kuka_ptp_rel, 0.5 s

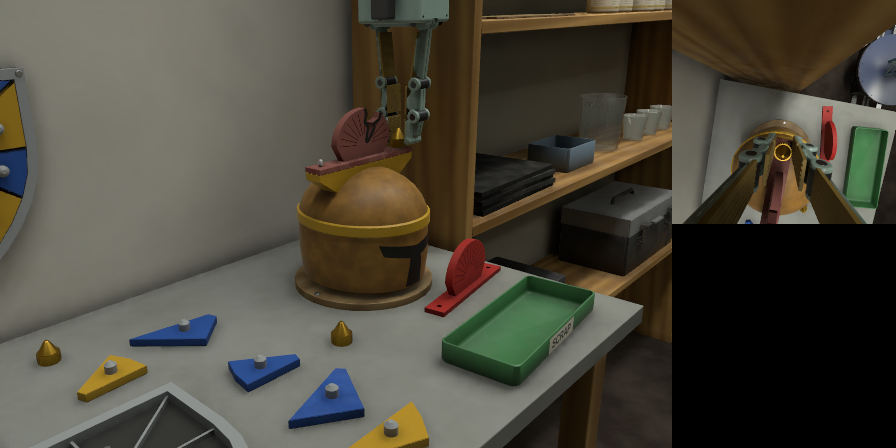R joints -33 44 99 0 38 -60, 705 436 238, 0 0 -100, -100 -5 0, 27. Torso joints 212. Camera 49 1241 420, 68 -67 -32, -71 -71 -3

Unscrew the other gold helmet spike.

PTP_REL {A1 0.10, A2 0.37, A3 -0.96, A4 0.16, A5 0.25, A6 -44.01}
GRIP(14.0)
